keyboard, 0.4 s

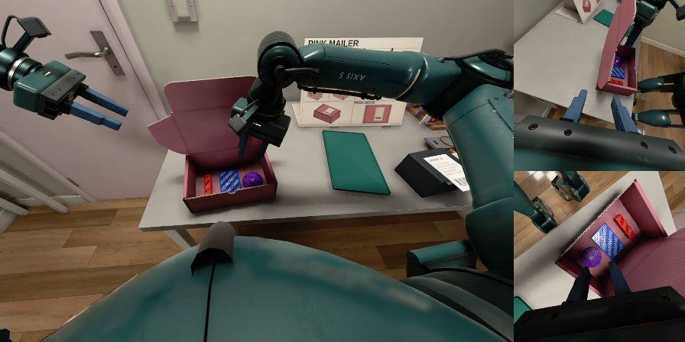R -16 291 301, -23 97 4, -92 -23 31, 34. L -305 207 334, 70 69 15, 21 0 -98, 45. Base. Head -10 49. Camera 417, 0 76 65, 100 0 0

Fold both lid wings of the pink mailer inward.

R> d83 r20 w31 k11 e23 j12 L> d1 f1 s1 i1
